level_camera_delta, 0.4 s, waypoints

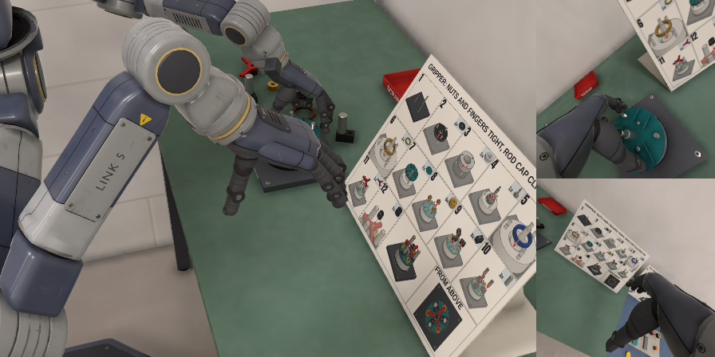R 4 538 619, 0 100 0, 96 0 28, 96, tips 15 -12 123, 21 106 124, 4 106 125, -13 107 122, -28 104 102. L 41 794 1115, -10 99 -9, -97 -12 -23, 96, tips 16 12 123, 24 -101 126, 6 -101 125, -10 -41 65, -22 -40 57. Base. Camera 865, -1 64 77, 100 2 0

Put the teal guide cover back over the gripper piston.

R500500500t500500500 L500491500500500500498t496495501i500500500m500500500r500500501l500500502
